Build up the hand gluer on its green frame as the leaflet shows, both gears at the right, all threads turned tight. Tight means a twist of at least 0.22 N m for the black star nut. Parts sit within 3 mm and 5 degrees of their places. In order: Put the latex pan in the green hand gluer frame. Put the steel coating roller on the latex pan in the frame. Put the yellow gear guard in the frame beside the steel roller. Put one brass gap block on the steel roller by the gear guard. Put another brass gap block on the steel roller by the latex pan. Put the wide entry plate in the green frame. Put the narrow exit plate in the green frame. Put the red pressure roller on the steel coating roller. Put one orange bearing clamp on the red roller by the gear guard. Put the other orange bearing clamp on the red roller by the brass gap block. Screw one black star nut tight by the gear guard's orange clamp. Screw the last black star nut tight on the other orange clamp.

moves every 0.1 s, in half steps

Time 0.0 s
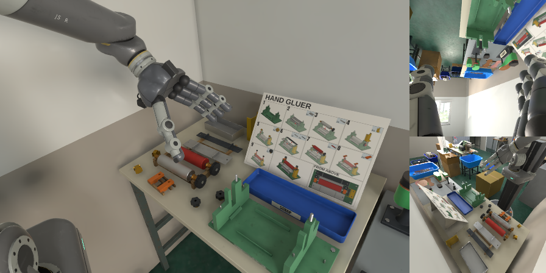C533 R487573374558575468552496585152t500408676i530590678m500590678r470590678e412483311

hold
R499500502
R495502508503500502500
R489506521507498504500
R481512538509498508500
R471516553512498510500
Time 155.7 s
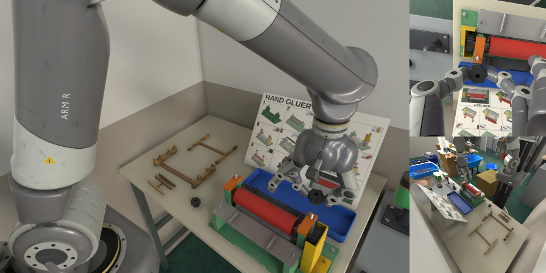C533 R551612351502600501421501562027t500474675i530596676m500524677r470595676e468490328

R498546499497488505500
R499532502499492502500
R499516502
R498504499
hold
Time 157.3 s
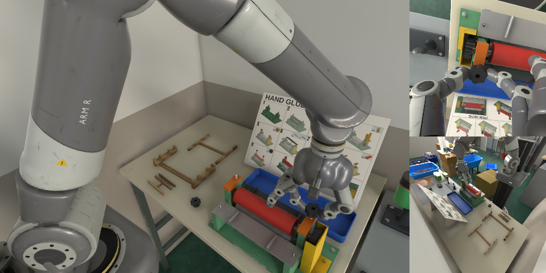C533 R551622351500600500418500558027t500474675i530596676m500524677r470595676e476493329

R500504500
hold
hold
R499502502500510500500t500524490i500499500m500463482
R499500502500522500500t500523491m500464484
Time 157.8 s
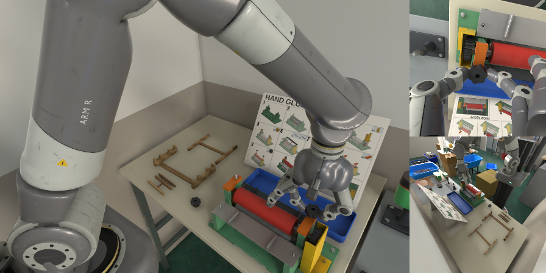C533 R551622351500600500422500562027t500474675i530595676m500524677r470595676e476494329

R499500502500542500500t500522492i500499500m500466485
R499502502500562500500
R499502502500582500500t500521492m500467486
R500502500500598500500m500468486
R500502500500606500500
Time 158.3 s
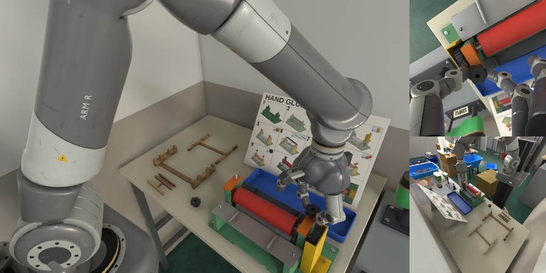C533 R551622351500600500483500599027t500474675i530594676m500524677r470595676e475494332

R500502500500606500500
R500502500500606500500m500469487
R500500500500606500500t500520493
R500500500500606500500
R500502500500606500500
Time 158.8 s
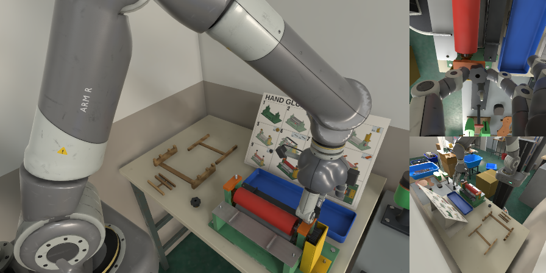C533 R551622352500600500575500566027t500473675i530594676m500524677r470595676e473494338

R500502500500606500500
R500500500500606500500
R498500499500606500500
R498502499500606500500
R498502499500606500500
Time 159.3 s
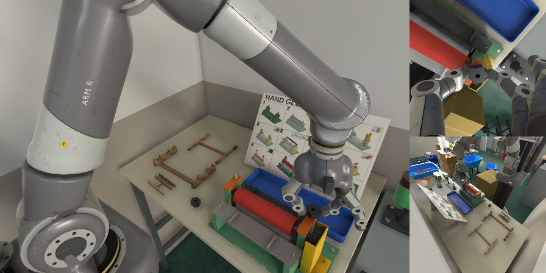C533 R551623351501600500595499470027t500474675i530594676m500524677r470595676e471495345

R499500502500604500500
R499500502500606500500
R498500499500606500500
R498500499502606501500
R497500501502606501500e494516543
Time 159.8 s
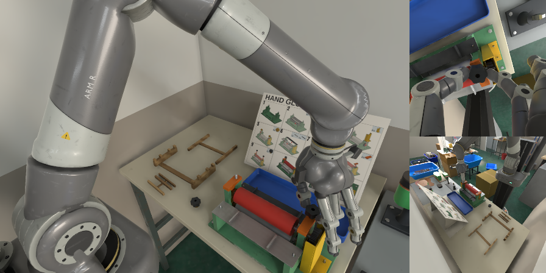C533 R551623351500600500524500403027t500473675i530594676m500524678r470595676e470497354

R497500501500606500500
R497500501500606500500
R499502502500606500500
R499502502499606502500
R499500502500604500500
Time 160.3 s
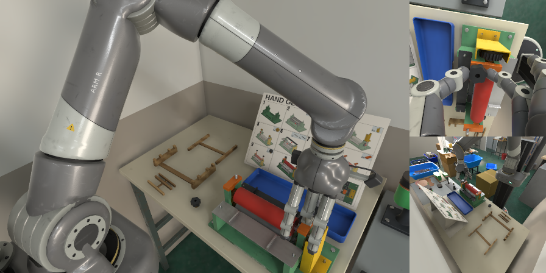C533 R551623351500600500430500428027t500474675i530594676m500524678r470595676e468503367

R497500501500604500500
R497500501500606500500
R499502502500606500500
R499500502500606500500
R499500502500602500500
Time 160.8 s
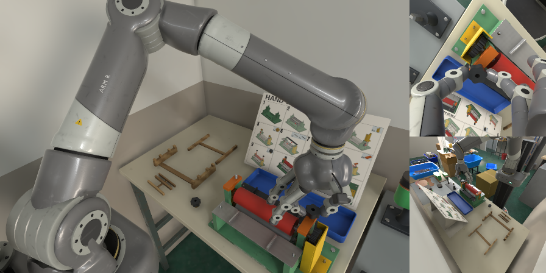C533 R551623351500600500402500522027t500473675i530594676m500524678r470595676e466514382

R500502500500586500500
R500500500500562500500e503552544
R500500500500534500500
hold
hold
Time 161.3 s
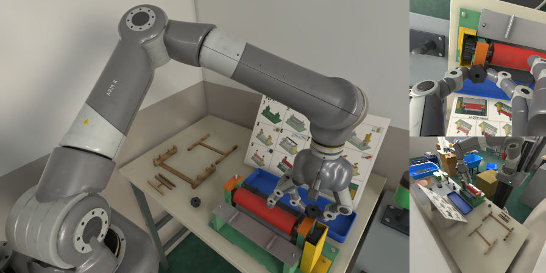C533 R551623351500600500419500558027t500473675i530594676m500524678r470595676e466524392

Rt500516494m500477491e500510507
R499502502500496500500t500505499m500492498e501518513
R499502502500492500500t500499500m500501500e501516510
R500502500500484500500t500498500m500502500e501506503
R500502500500462500500t500497500m500503500
